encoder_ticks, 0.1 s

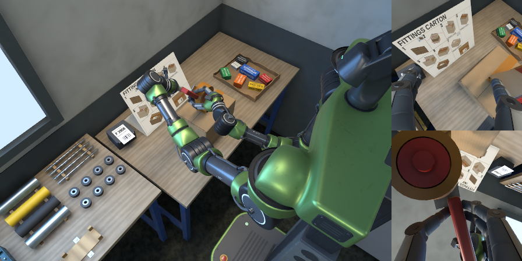R joints -25 -4 116 -81 -65 -57, 608 -155 394, 94 -7 -34, -10 89 -45, 16, tips 0 -17 145, 12 15 146, -12 17 146. L joints -18 47 62 50 -98 62, 722 -110 380, 38 -38 -84, -72 -69 0, 126, tips 0 75 146, 12 -74 147, -12 -74 147. Torso joints 763. Base. Camera 66 544 1368, 35 -46 -82, -79 -61 1
1764,1997,3369,1125,1311,1395,16,0,-17,145,12,15,146,-12,17,146,1844,2582,2749,2618,928,2756,126,0,75,146,12,-74,147,-12,-74,147,763,0,0,2048

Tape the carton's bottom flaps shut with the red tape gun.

1705,2022,3327,1080,1264,1404,1,0,10,132,12,-5,137,-12,-9,134,1847,2594,2741,2618,926,2763,126,0,75,146,12,-73,147,-12,-74,147,763,0,0,2048
